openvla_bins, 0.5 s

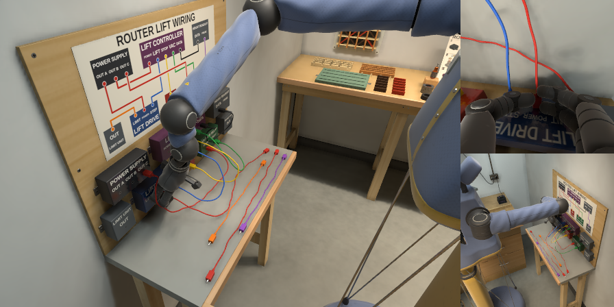R -209 139 972, -33 59 74, -46 59 -67, 4, tips 0 -15 159, 15 8 162, -15 15 162. Base. Camera 768, 0 -81 -58

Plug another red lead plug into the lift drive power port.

124 126 129 128 128 128 1 128 128 128 128 128 128 128 128 128 128 128 128
